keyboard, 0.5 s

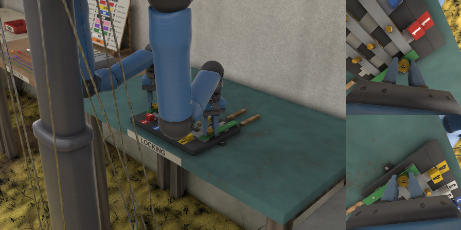R 131 717 1320, 0 100 0, -96 0 -29, 27. L -71 717 1533, 0 100 0, -100 0 10, 27. Base. Camera 769, 0 44 90, 100 0 0

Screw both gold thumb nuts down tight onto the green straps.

R> e60 x27 L> e60 x27
